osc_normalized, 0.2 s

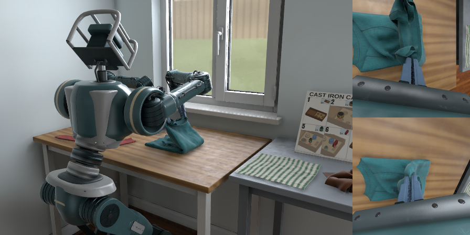R 507 -53 907, 2 -28 -96, 35 -90 27, 4. L 368 -56 908, 31 -40 -86, -29 -90 31, 3. Base. Camera -806 -968 1291, 78 57 -24, 59 -81 -1

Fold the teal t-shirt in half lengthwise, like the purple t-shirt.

[-0.001, 0.078, -0.064, -0.059, 0.034, 0.069, 0.89, -0.010, 0.083, -0.072, -0.024, -0.040, -0.049, 0.90, 0.000, 0.000, 0.000]
